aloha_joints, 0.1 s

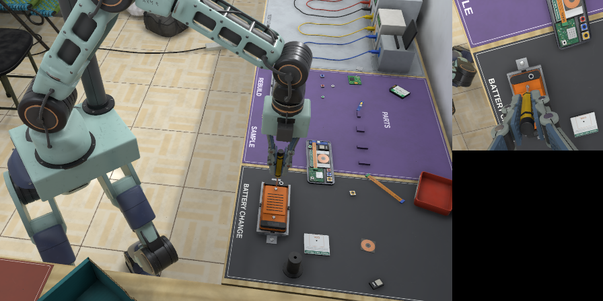R joints -54 31 -13 86 7 65 82, 409 383 113, 0 0 -100, 67 75 -1, 13. Torso joints 249. Base. Camera 899 -98 856, -58 39 -72, 56 83 0
[-0.950, 0.538, -0.228, 1.497, 0.130, 1.127, 1.425, 0.10, 0.249, 0.000, 0.000, 0.000]

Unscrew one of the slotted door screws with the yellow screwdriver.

[-0.949, 0.544, -0.227, 1.505, 0.131, 1.114, 1.423, 0.00, 0.249, 0.000, 0.000, 0.000]
